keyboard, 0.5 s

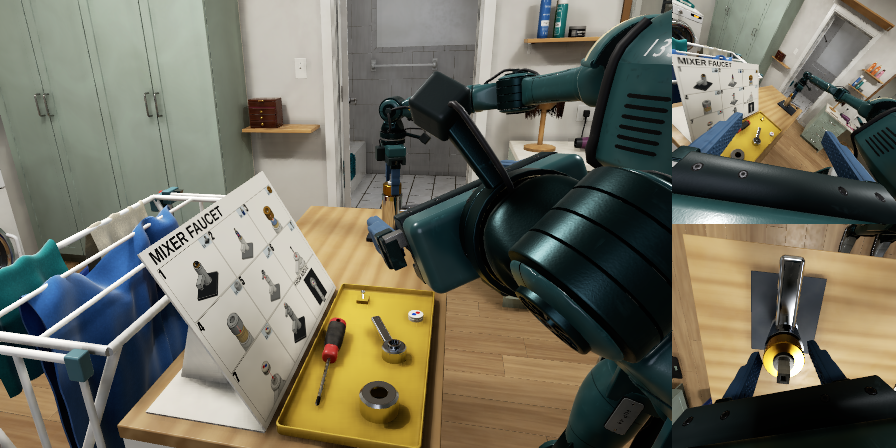R 143 370 1235, 0 100 0, 9 0 -100, 64. L 87 127 375, -10 19 98, 93 -33 17, 110. Base. Camera 508, -1 36 93, 100 3 0

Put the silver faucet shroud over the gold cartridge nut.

R> a3 r55 s33 i3 q7
